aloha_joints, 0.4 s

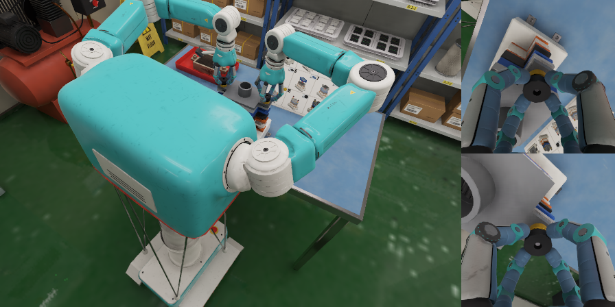R joints 97 41 -79 100 102 -85 167, 427 -81 229, 0 0 -100, 2 -100 0, 28, tips 0 -21 122, 21 0 122, 0 20 122, -21 0 122. L joints 90 43 -70 107 -83 92 168, 405 95 230, 0 0 -100, 9 100 0, 27, tips 0 19 123, 21 0 124, 0 -21 124, -20 0 124. Torso joints 456. Base. Camera -269 -366 836, 53 31 -79, 58 -81 6
[1.576, 0.743, -1.221, 1.863, -1.442, 1.603, 2.926, 0.21, 0.000, 0.019, 0.123, 0.021, 0.000, 0.124, 0.000, -0.021, 0.124, -0.020, 0.000, 0.124, 1.699, 0.713, -1.378, 1.747, 1.772, -1.486, 2.923, 0.23, 0.000, -0.021, 0.122, 0.021, 0.000, 0.122, 0.000, 0.020, 0.122, -0.021, 0.000, 0.122, 0.456, 0.000, 0.000, 0.000]

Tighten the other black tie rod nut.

[1.568, 0.740, -1.212, 1.860, -1.445, 1.611, 2.736, 0.07, 0.000, 0.007, 0.118, 0.005, 0.000, 0.115, 0.000, -0.004, 0.115, -0.004, 0.000, 0.116, 1.685, 0.710, -1.361, 1.746, 1.763, -1.499, 2.718, 0.31, 0.000, -0.026, 0.123, 0.026, 0.000, 0.123, 0.000, 0.026, 0.122, -0.026, 0.000, 0.123, 0.456, 0.000, 0.000, 0.000]
